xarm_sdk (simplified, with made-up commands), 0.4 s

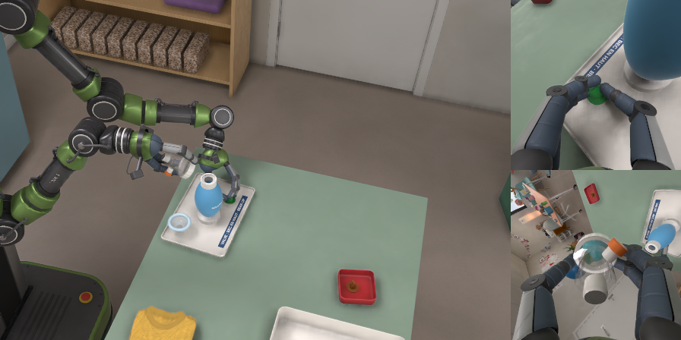R 603 -33 1235, 76 27 -58, -64 21 -74, 48, tips 0 -34 145, 12 33 147, -12 29 146. L 657 216 872, 56 -56 -62, -82 -50 -28, 5, tips 0 14 144, 12 -2 145, -12 -15 146. Base. Camera 954 -1142 2414, -11 69 -72, 98 21 5
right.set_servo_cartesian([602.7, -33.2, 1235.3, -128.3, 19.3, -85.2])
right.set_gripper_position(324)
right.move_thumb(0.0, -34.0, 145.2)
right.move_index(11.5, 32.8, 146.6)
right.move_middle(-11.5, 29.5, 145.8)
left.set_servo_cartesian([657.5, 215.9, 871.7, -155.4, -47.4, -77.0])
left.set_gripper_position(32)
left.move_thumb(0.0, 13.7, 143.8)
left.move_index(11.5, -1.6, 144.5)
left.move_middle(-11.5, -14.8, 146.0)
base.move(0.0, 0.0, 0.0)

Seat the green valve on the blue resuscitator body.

right.set_servo_cartesian([602.4, -33.2, 1235.6, -128.3, 19.3, -85.2])
right.set_gripper_position(224)
right.move_thumb(0.0, -15.8, 141.2)
right.move_index(11.5, 12.1, 140.8)
right.move_middle(-11.5, 17.7, 142.9)
left.set_servo_cartesian([656.7, 224.4, 927.3, -152.0, -46.8, -74.8])
left.set_gripper_position(0)
left.move_thumb(0.0, 8.9, 142.0)
left.move_index(11.5, 1.0, 143.6)
left.move_middle(-11.5, -7.8, 144.0)
base.move(-0.2, 0.2, 0.0)
